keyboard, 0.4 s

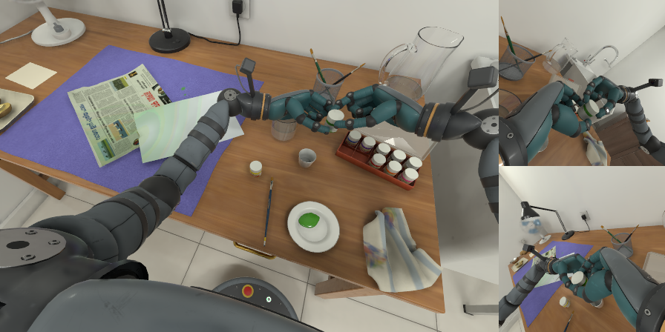R 181 336 327, -89 45 -2, -2 0 100, 15, tips 16 26 124, 16 67 126, 6 45 63, -10 43 56, -22 41 51. L 171 360 330, 72 9 -69, -69 0 -72, 16, tips 15 -25 124, 15 -69 125, 6 -44 74, -10 -40 66, -22 -39 60. Camera 1281, 0 85 53, 100 0 0

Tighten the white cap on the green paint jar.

R> x15 L> x16 thumb 0 -6 -1 index 2 6 -1 middle 0 0 -2 ring 0 0 -2 little 0 -1 -2
